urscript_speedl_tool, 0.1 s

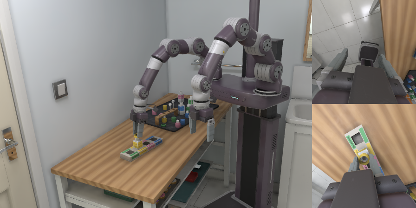R -128 632 1386, -14 99 -8, -54 -1 84, 33. L 166 530 1127, 0 100 0, -58 0 82, 94. Base. Camera 742, -2 32 95, 100 5 0

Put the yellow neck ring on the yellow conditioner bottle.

speedl(in_tool([-0.005, -0.002, 0.016, 0.00, 0.00, 0.00]), a=5) # right
rq_move(182) # right
speedl(in_tool([0.000, 0.000, 0.000, 0.00, 0.00, 0.00]), a=5) # left
rq_move(0) # left
set_base([0.000, 0.000, 0.00])
